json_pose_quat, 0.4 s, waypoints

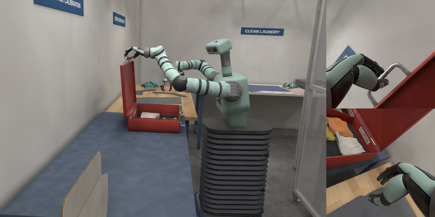R 454 -261 161, 0 0 -100, 95 32 0, 36, tips 13 15 104, 18 64 105, 3 64 105. L 716 70 412, 77 -2 -64, -64 3 -77, 3, tips 13 -32 104, 18 -48 105, 3 -47 105. Base. Camera 499 1922 528, -1 -97 -23, -100 0 4
{"right": {"position": [0.454, -0.261, 0.161], "rotation": [0.001, -0.581, -0.814, 0.000], "gripper": 0.036, "thumb": [0.013, 0.015, 0.104], "index": [0.018, 0.064, 0.105], "middle": [0.003, 0.064, 0.105]}, "left": {"position": [0.716, 0.070, 0.412], "rotation": [0.297, -0.628, 0.652, -0.304], "gripper": 0.003, "thumb": [0.013, -0.032, 0.104], "index": [0.018, -0.048, 0.105], "middle": [0.003, -0.047, 0.105]}, "base": [0.000, 0.000, 0.000]}

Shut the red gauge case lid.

{"right": {"index": [0.018, 0.064, 0.106], "middle": [0.003, 0.063, 0.105]}, "left": {"position": [0.684, 0.070, 0.412], "rotation": [0.291, -0.631, 0.653, -0.301], "gripper": 0.006, "thumb": [0.013, -0.030, 0.105], "index": [0.018, -0.048, 0.106], "middle": [0.003, -0.049, 0.105]}}
